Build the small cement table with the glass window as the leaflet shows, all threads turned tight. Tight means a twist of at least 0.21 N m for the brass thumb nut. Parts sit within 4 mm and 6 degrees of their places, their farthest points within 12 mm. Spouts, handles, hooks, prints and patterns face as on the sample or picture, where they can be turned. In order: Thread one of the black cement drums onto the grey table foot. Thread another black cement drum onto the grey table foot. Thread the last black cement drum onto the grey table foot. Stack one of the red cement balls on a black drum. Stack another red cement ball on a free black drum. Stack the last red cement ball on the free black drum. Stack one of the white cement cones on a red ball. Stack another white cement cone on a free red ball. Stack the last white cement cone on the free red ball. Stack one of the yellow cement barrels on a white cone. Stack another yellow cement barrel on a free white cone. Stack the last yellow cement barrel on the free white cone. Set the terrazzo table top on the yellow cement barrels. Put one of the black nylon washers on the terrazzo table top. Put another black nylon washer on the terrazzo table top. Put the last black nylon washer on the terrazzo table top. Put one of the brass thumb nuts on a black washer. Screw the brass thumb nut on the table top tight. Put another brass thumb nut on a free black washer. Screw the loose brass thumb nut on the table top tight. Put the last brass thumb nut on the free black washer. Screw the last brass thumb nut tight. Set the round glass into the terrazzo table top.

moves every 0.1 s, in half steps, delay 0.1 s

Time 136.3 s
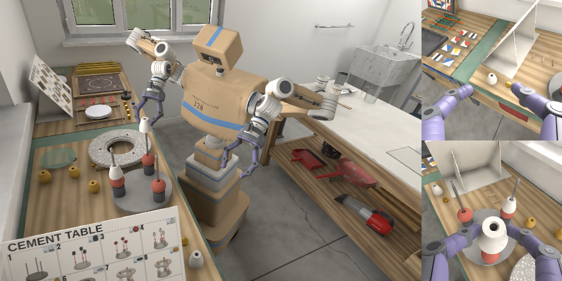C536 R450638460483564425402500522031t500478646i500526646e427586552 L532634396455564438419500559052t500535646i500466647e613601452

R501538504
R498554504
R498566504
R500570503e492530476
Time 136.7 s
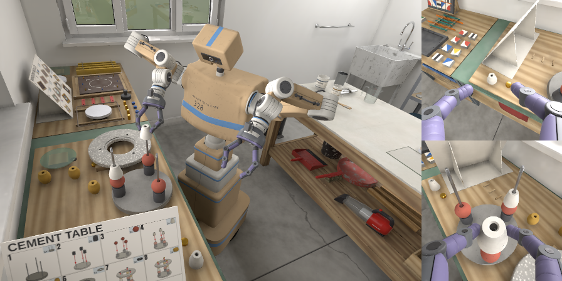C536 R450649460483564425402500522031t500478646i500526646e424591549 L532634396455564438419500559052t500535646i500466647e613601452

R501572502e493532473
R500570503e493536473
R501560504
R500552503
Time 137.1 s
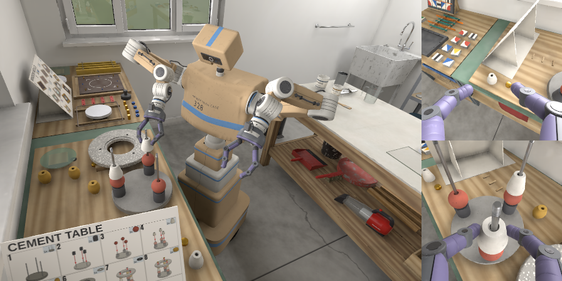C536 R450664460483564425402500522031t500478646i500526646e423597544 L532634396455564438419500559052t500535646i500466647e613601452

R500534503
R501518504
R501506504t500520492i500467485
hold
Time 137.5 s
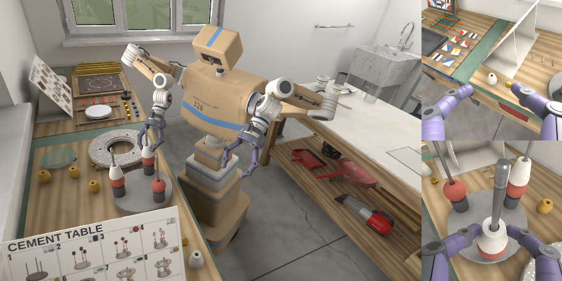C536 R450669460483564425402500522031t500478646i500526646e423600541 L532634396455564438419500559052t500535646i500466647e613601452

hold
Rt500515495i500475490
Rt500505499i500491498
Rt500499500i500501500
R500498503t500497500i500503500
Rt500495500i500505500
Rt500489500i500509500
